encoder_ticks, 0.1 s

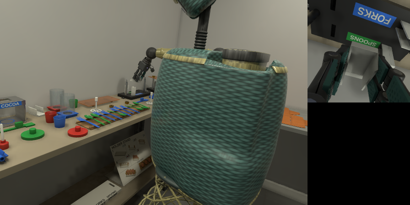R joints 138 68 44 107 -87 -60 -152, 767 -463 145, 46 6 -89, -12 99 1, 39. Torso joints 540. Base. Camera -316 749 404, 57 -77 -26, -78 -61 10
3621,2826,2546,3266,1058,1363,317,39,540,0,0,2048

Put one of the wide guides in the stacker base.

3575,2822,2537,3231,1035,1403,315,29,539,0,0,2048
